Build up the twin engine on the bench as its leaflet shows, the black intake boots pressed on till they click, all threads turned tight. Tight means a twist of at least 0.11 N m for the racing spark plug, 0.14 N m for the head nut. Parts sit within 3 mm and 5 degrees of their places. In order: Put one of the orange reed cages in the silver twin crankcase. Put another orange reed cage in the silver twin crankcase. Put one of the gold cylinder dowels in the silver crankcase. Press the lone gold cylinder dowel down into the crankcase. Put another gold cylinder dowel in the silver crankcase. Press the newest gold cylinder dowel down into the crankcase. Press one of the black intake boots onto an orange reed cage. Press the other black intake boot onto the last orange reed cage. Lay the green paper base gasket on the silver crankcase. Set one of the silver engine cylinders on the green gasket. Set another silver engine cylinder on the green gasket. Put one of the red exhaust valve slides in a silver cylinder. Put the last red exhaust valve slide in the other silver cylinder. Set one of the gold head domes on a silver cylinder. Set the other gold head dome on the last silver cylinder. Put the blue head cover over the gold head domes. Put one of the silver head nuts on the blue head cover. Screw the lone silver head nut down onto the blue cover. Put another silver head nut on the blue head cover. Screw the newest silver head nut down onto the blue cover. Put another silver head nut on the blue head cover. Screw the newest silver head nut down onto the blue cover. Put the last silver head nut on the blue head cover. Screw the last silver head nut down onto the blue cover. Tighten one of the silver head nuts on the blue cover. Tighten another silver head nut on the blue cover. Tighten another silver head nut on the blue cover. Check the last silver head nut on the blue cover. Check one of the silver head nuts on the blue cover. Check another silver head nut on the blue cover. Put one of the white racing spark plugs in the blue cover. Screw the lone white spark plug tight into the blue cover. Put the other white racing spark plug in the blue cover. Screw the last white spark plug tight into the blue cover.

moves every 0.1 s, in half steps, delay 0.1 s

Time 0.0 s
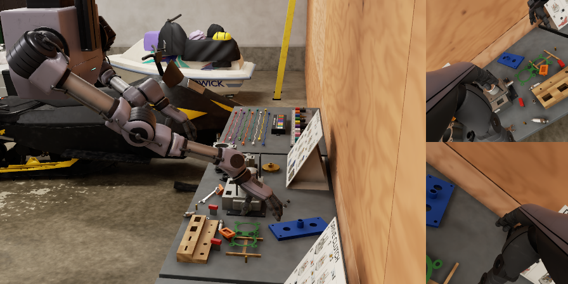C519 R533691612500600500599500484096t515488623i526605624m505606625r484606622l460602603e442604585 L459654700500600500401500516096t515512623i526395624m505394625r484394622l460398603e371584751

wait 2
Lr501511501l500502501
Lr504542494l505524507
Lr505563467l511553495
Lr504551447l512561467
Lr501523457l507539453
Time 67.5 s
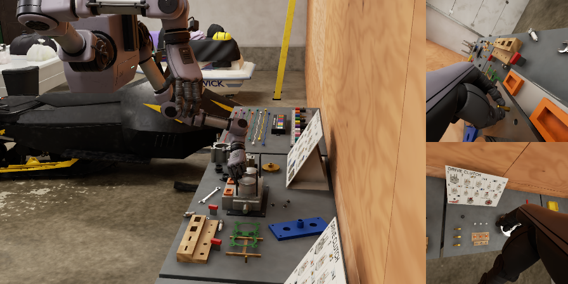C519 R475574548464589529561546436096t515488623i526605624m505606625r484606622l460602603e396516542 L520714726528591470540518590000t513462624i521447625m505455563r488457556l472460551e451634750

L498510498
hold
hold
L498510498
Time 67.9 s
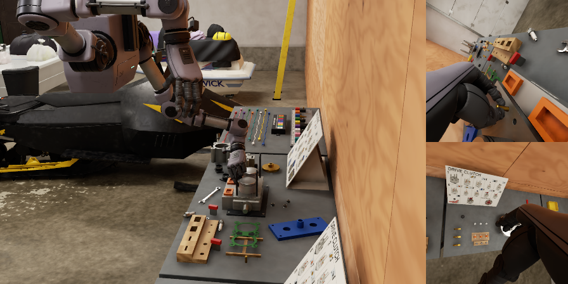C519 R475574548464589529561546436096t515488623i526605624m505606625r484606622l460602603e396516542 L520714726528591470540518590000t513461623i521447625m505455563r488457556l472460551e451634750

L496510498
L496510498t507484494
L496512498
hold
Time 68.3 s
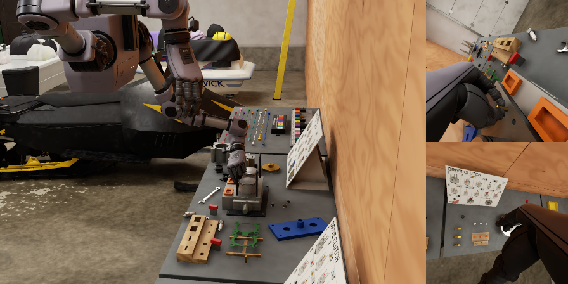C519 R475574548464589529561546436096t515488623i526605624m505606625r484606622l460602603e396516542 L520714726528591470540518590000t513461623i521447625m505455563r488457556l472460551e451634750

Lt504484494
hold
hold
L498504496
L498500496t505488496i499513495
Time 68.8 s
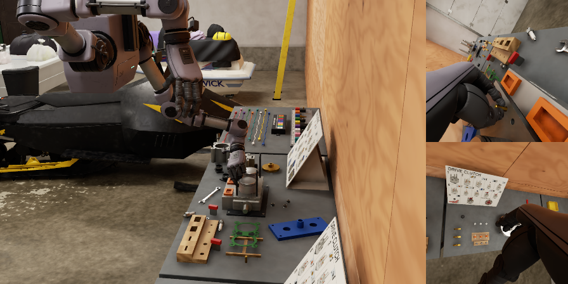C519 R475574548464589529561546436096t515488623i526605624m505606625r484606622l460602603e396516542 L520715726528591470540517590000t511461623i521447625m505455563r488457556l472460551e451634750

L500500496t502496499i500504499
Lt501500500i500499500
Lt500501500i500499500
Li500499500
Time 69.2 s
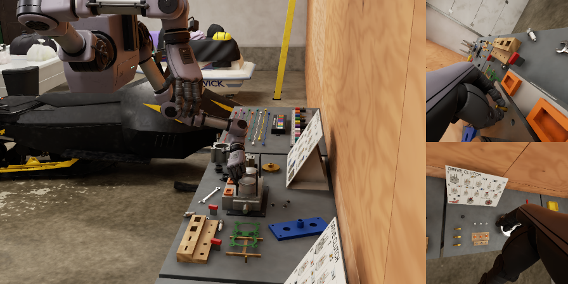C519 R475574548464589529561546436096t515488623i526605624m505606625r484606622l460602603e396516543 L520715726527591470540518590000t511462624i521447625m505455563r488457556l472460551e451634750

Lt501500500i500499500
Lt501502500i501496500
Lt501504499i501495499
Li500496500
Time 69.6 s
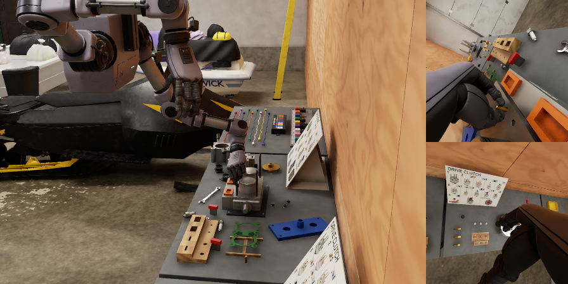C519 R475574548464589529561546436096t515488623i526605624m505606625r484606622l460602603e396516542 L520715726528591470540518590000t511464624i521445625m505455563r488457556l472460551e451634750

hold
L500496500t501501501i500498501m500501504r500501504l500501503
L500482500t502500501m500502507r500501505l500501504
L500464502t502500501i500498500m500502508r500501505l500501505
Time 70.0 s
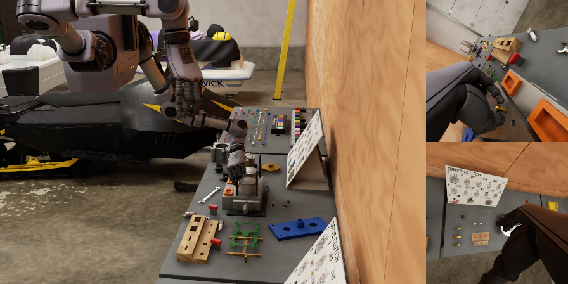C519 R475574548464589529561546436096t515488623i526605624m505606625r484606622l460602603e396516542 L520714726527591470540518590005t512468623i522440625m505456563r488458557l472460552e451634750

L500452502t502500501m500500506r500501505l500501504
L500446500t501501501m500499505r500501505l500501504
L500454500500498502500t501501500
L500464500502492502500
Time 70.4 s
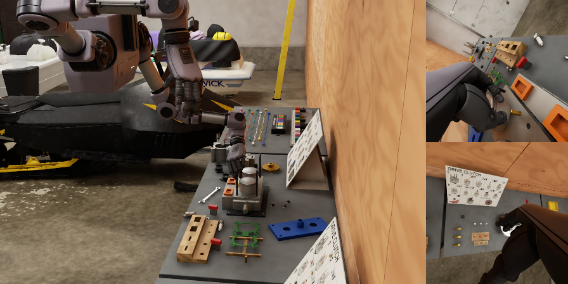C519 R475574548464589529561546436096t515488623i526605624m505606625r484606622l460602603e396516542 L520705726528591470540518590005t514468624i522439625m505457572r489459564l473462558e446635754

L500474498502480506500
L500482500505468512500
L502488500503456518500
L504490500502446520500
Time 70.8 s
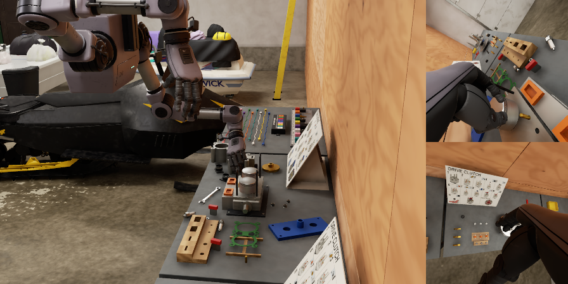C519 R475574548464589529561546436096t515488623i526605624m505606625r484606622l460602603e396516542 L520699726526593476526517595006t515469624i522439625m505456574r489459566l473462559e440636757

L502492500498438522500
L502496500494436521500
L502500502489436519500
L502502504485436517500
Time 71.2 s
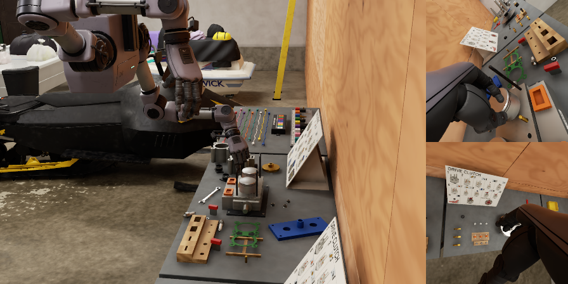C519 R475574548464589529561546436096t515488623i526605624m505606625r484606622l460602603e396516542 L520697726520597485481518596006t515469624i522439625m505456574r489459566l473462559e431637758

L500502504481434513500
L500502502479436508500
L498502502480442502500
L498502502482446499500
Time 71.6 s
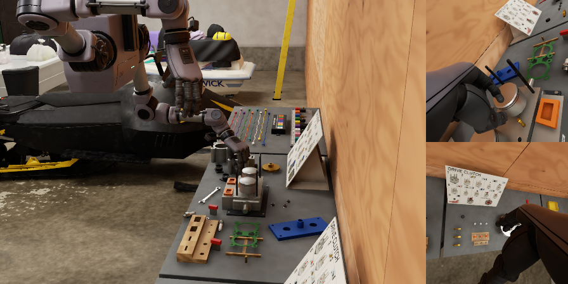C519 R475574548464589529561546436096t515488623i526605624m505606625r484606622l460602603e396516542 L520698727517597481438525574006t515469624i522439625m505456574r489459566l473462559e421638758

L498502502488458497500
L498500500492468495500
L500500500496482496500
hold
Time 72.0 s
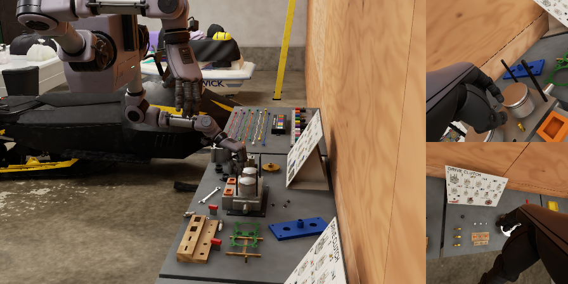C519 R475574548464589529561546436096t515488623i526605624m505606625r484606622l460602603e396516542 L521698727525594478419533548006t515469624i522439625m505456574r489459566l473462559e412639754

hold
hold
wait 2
Lt504498501i500495501m500500501
Lt528486497i502474502m500501515r500501507l500501502
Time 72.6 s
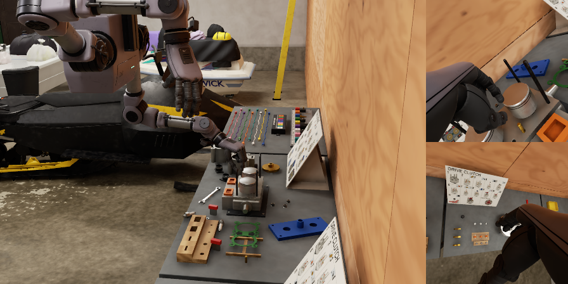C519 R475574548464589529561546436096t515488623i526605624m505606625r484606622l460602603e396516542 L521698727527594478417534545006t515469624i522439625m505456574r489459566l473462559e411639753

Lt546469485i505447493m500471546r500494532l501502514
Lt545452468i507433477m500419544r497454553l496478540
Lt520445458i506448474m500398515r492402529l487434537
Lt497456464i503473481m500422487r492409504l483420513
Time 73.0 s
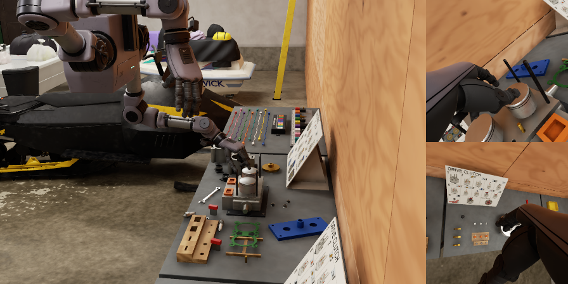C519 R475574548464589529561546436096t515488623i526605624m505606625r484606622l460602603e396516542 L521698727527594478417534545018t561442611i527388620m505429621r489453600l473463577e411639753

Lt488475480i501490491m500466482r495445482
Lt491492495i500501501m500493494
Lt497506505i497522518m500521512r501505504l499496497
Lt494521512i494556528m500572513r504543516l505521511
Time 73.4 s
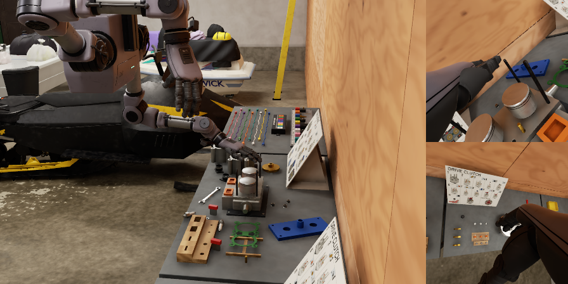C519 R475574548464589529561546436096t515488623i526605624m505606625r484606622l460602603e396516542 L521698727527594478417534545027t559399576i530361601m505352608r481362604l457384591e411639753

Lt484535511i492578521m500593484r508586498l512557509
Lt471544502i494565507m500575457r507586461l515575477
Lt469539494m500535457r504552451l511554460
Lt480522494m500509479l504523465
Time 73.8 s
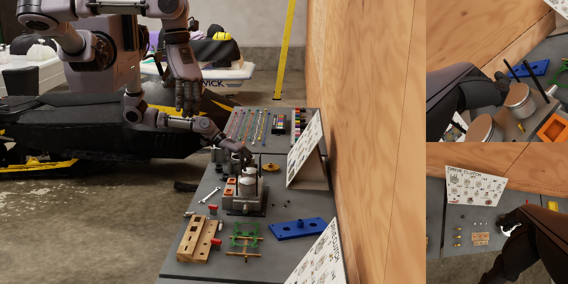C519 R475574548464589529561546436096t515488623i526605624m505606625r484606622l460602603e396516542 L521698727527594478417534545000t543431588i522435629m505447599r488446604l469440598e411639753

Lt491509495i500503499m500502493r500502490
Lt493503496i500498500m500501495r500501494l500501494
L500510500t493504496i500497501r500500495
L500528500l500499497
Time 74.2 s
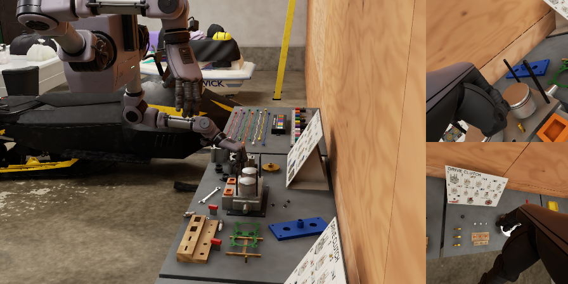C519 R475574548464589529561546436096t515488623i526605624m505606625r484606622l460602603e396516542 L521698727527594478417534545000t530453586i520460622m505456577r489461570l473463563e411639753

L500542500t494503497i501493503
L500548500t494503496
L500544500t494503497i501491504
L500536500
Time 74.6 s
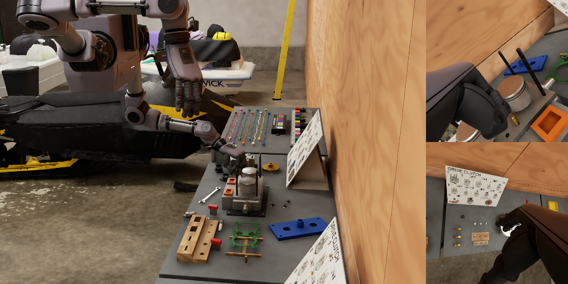C519 R475574548464589529561546436096t515488623i526605624m505606625r484606622l460602603e396516542 L521705727527594478418534545000t530455585i520463620m505457574r489460566l473462560e413640751

L500522500t494503497
hold
Lt498500497i500496501
Lt498499498
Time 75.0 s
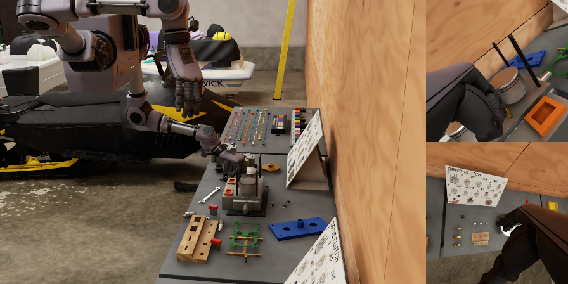C519 R475574548464589529561546436096t515488623i526605624m505606625r484606622l460602603e396516542 L521711727527594478417534545000t525458582i520455624m505457574r489460566l473462560e415640750

Lt497499498
L500502500t499499499i500497501
L500504500i500498501
L500506500t500499499
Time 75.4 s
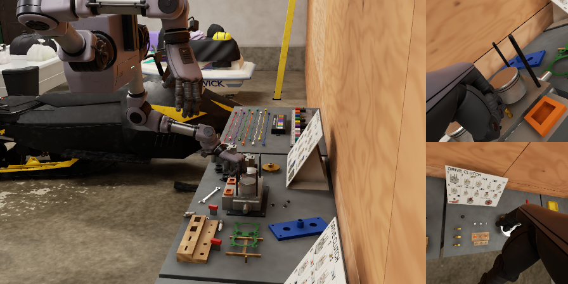C519 R475574548464589529561546436096t515488623i526605624m505606625r484606622l460602603e396516542 L521711727527594478417534545000t522458581i520455624m505457574r489460566l473462560e415640750

L500506500i500498501
L498510502t498499500
L496514502i500497501
L494514502t499499500
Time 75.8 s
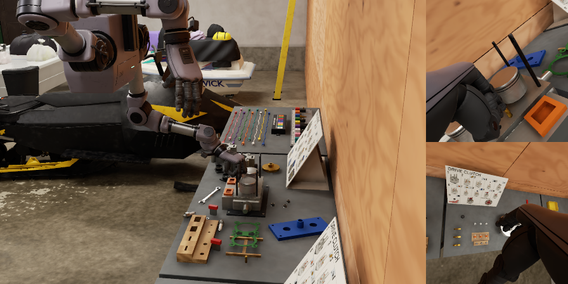C519 R475574548464589529561546436096t515488623i526605624m505606625r484606622l460602603e396516542 L521711727527594478418534545000t522457581i520454624m505457574r489460566l473462560e416640750

hold
Li500497501
hold
hold
L494518498
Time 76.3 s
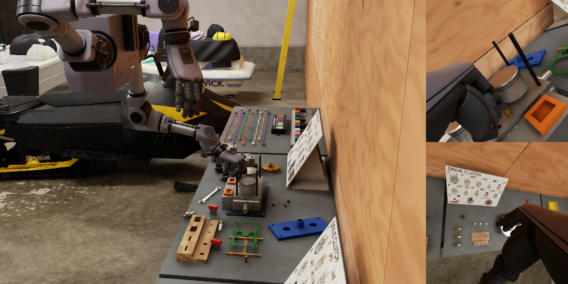C519 R475574548464589529561546436096t515488623i526605624m505606625r484606622l460602603e396516542 L521711728527594478418535545000t521456580i520453624m505457574r489460566l473462560e415640751

L492522499
L490526499
L490528499
hold
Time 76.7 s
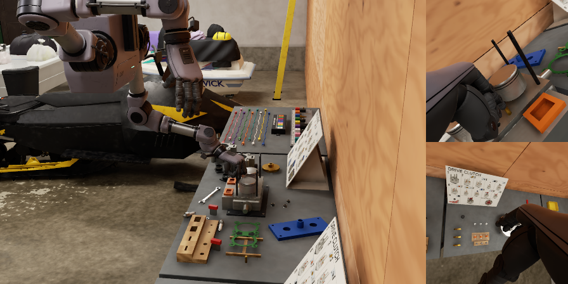C519 R475574548465589529561546436096t515488623i526605624m505606625r484606622l460602603e396516542 L520713728528593478418535545000t521456580i520452625m505457574r489460566l473462560e416640751

hold
hold
hold
L490520497
L488524497i500499500
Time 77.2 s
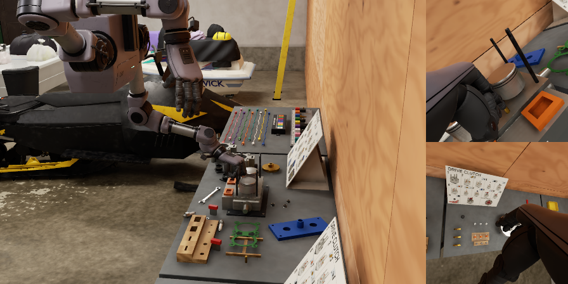C519 R475574548465589529561546436096t515488623i526605624m505606625r484606622l460602603e396516542 L520713728527594478418535545000t521456580i520452625m505457574r489460566l473462560e416640750

hold
hold
hold
L490502499
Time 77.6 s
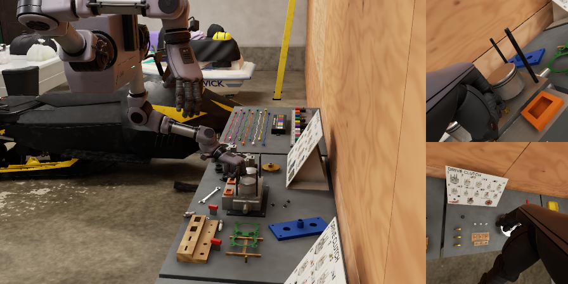C519 R475574548465589529561546436096t515488623i526605624m505606625r484606622l460602603e396516542 L520714728528593478418535545000t521456580i520453624m505457574r489460566l473462560e416640750

L494480498
L500456498
L510436499502500500500i500499500
L506426500508504499500
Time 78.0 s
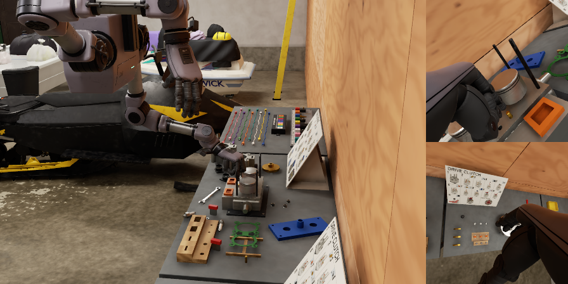C519 R475574548464589529561546436096t515488623i526605624m505606625r484606622l460602603e396516543 L520707727526594478417534545000t521456580i520454624m505457574r489460566l473462560e414640751

L504420498514508499500i500499500
L502408496522510496500i500499500
L502400496526512496500
L500412496524512498500i500499500
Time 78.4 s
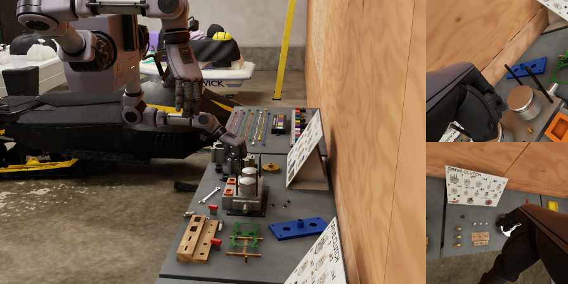C519 R475574548464589529561546436096t515488623i526605624m505606625r484606622l460602603e396516543 L521689727527596489421529554000t521456580i520455624m505457574r489460566l473462560e410639752

L500434498520510498500
L500464498i500499500
hold
hold
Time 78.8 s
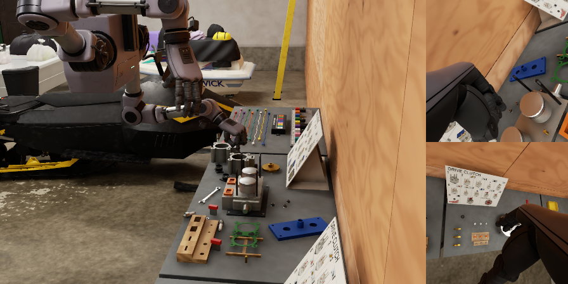C519 R475574548464589529561546436096t515488623i526605624m505606625r484606622l460602603e396516542 L520677727528596498424523561000t521456580i520455624m505457574r489460566l473462560e410640751

Li500499500
Li500498501
Lt500499507i501490503
Lt498507528i502470506
Lt496530542i504455504
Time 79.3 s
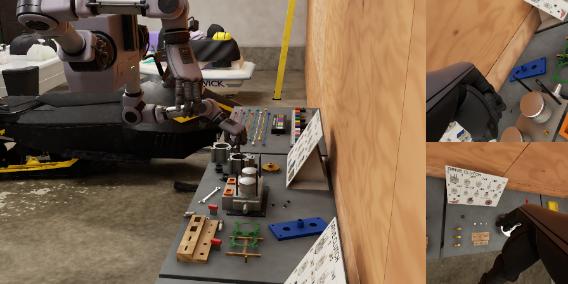C519 R475574548464589529561546436096t515488623i526605624m505606625r484606622l460602603e396516542 L521677727528596498424523561000t521456582i520453624m505457574r489460566l473462560e410640751

Lt495553534i505450498
Lt496548516i503466495
hold
Lt500511498
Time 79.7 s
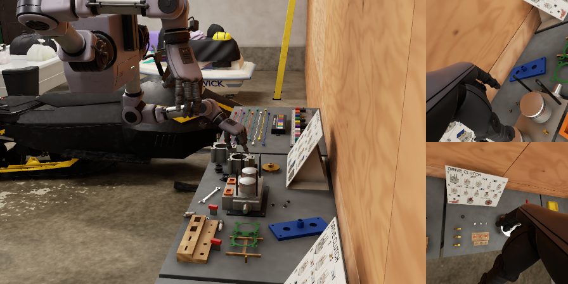C519 R475574548464589529561546436096t515488623i526605624m505606625r484606622l460602603e396516542 L521677727528596498424523561063t515506625i526398625m505457574r489460566l473462560e410640751

Lt500504499
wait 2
B501495500
B502487500
B503478500
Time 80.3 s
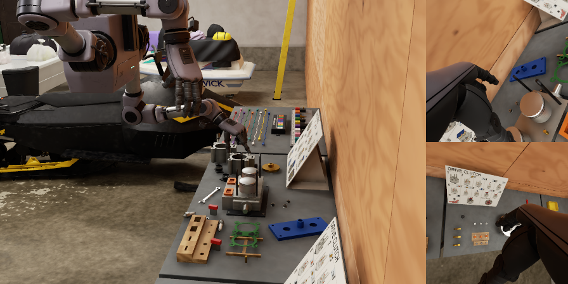C519 R475574547464589529561546436096t515488623i526605624m505606625r484606622l460602603e396516542 L521677727528596498424523561071t515512623i526395624m505457574r489460566l473462560e410639751

B505470500
B507462499
B508453499
B509446499
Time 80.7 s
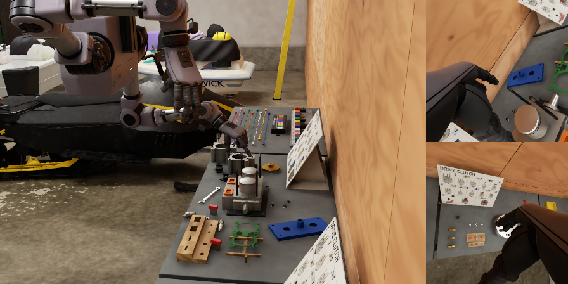C519 R475574533464589529561546436096t515488623i526605624m505606625r484606622l460602603e396516525 L521677712528596498424523561071t515512623i526395624m505457574r489460566l473462560e410639734

B510441500
B511437500
B511433499
B511431499
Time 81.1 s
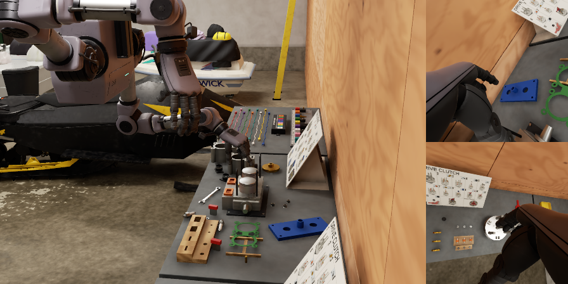C519 R475574506464589529561546436096t515488623i526605624m505606625r484606622l460602603e396516497 L521677686528596498425523561071t515512623i526395624m505457574r489460566l473462560e411639706

B512431499
B512429499
B512431499
B511433499
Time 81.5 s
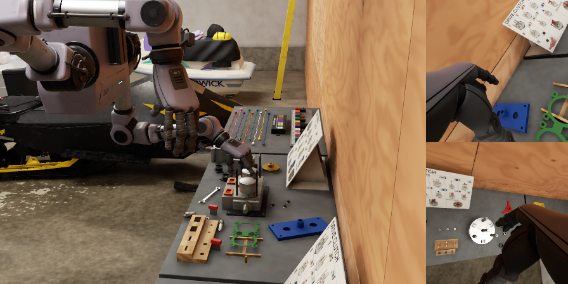C519 R475574479465589529561546435096t515488623i526605624m505606625r484606622l460602603e396516475 L521677659528596497425523562071t515512623i526395624m505457574r489460566l473462560e411639684

B511437500
B510443500
B509448499
B507454499
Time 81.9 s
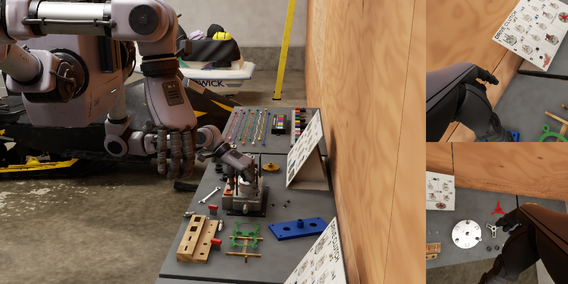C519 R475574452465589529561546435096t515488623i526605624m505606625r484606622l460602603e396516447 L521677631528596498425523562071t515512623i526395624m505457574r489460566l473462560e411640656

B506461500
B505469500
B504478500
B503487500
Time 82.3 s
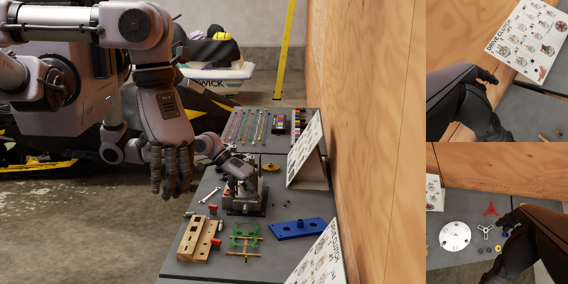C519 R474574434465589530561546435096t515488623i526605624m505606625r484606622l460602603e395516430 L521677613528596498425523562071t515512623i526395624m505457574r489460566l473462560e411640639

hold
hold
hold
hold
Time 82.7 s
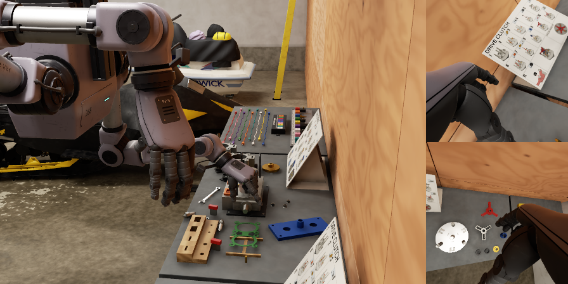C519 R475574431465589530561546435096t515488623i526605624m505606625r484606622l460602603e396516426 L522677610528596498425523562071t515512623i526395624m505457574r489460566l473462560e411640635

hold
L500528498504502498500t500498501i499506501
L498560496510504495500t500494501i499510501
L496594494514508495500t500491501i499512501
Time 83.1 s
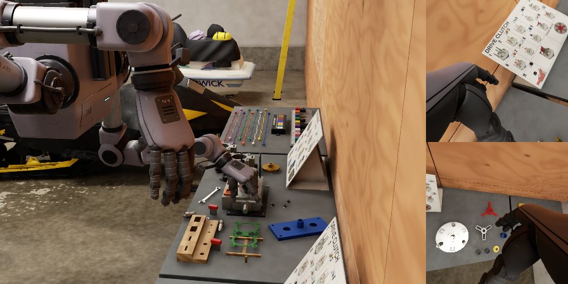C519 R475574431465589529561546435096t515488623i526605624m505606625r484606622l460602603e396516427 L522681610529596499426523563069t515512623i525399625m505457574r489460566l473462560e411640632

L496614494517510493500t500489501i499511500
L496624494519510490500t500489501i499510500
L495622492519508488500i499511500
L496600494517506489500t500496499i499511500
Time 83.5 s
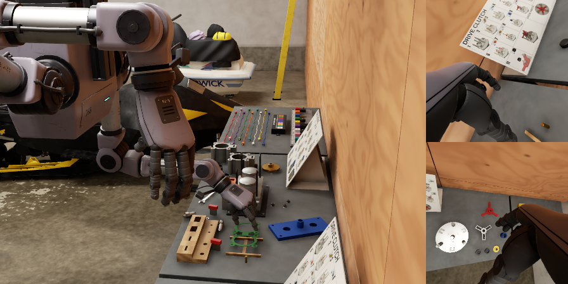C519 R475574431465589529561546435096t515488623i526605624m505606625r484606622l460602603e396516426 L521702609533594508431519570050t515499626i524412626m505457574r489460566l473462560e411642625

L496576496513506491500t500494499i499511500
L498538498t500491500i499511500
L500512500t500490500i499511500
L500500500t500490500i499510500
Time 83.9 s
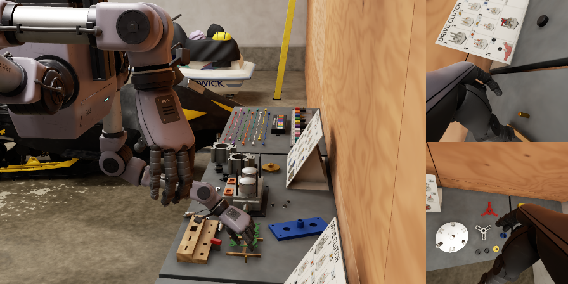C519 R475574431465589529561546435096t515488623i526605624m505606625r484606622l460602603e396516426 L520718609539591515435516574036t515492625i523426626m505457574r489460566l473462560e415643620

Lt500491500i500505500
Lt500491500i500504500
Lt500491500
Lt500496500
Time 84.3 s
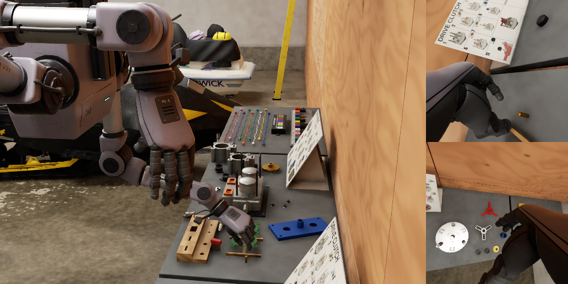C519 R475574431465589529561546435096t515488623i526605624m505606625r484606622l460602603e396516426 L520719609539591515435516574020t515481625i522435626m505457574r489460566l473462560e415643620

Lt500488497i499512496m500500499r500500498l500500499
L500500502t500498500i500500499m500499500r500500499
Lt499497500i500497500
Lt501493499i500504499m500500499l500500499
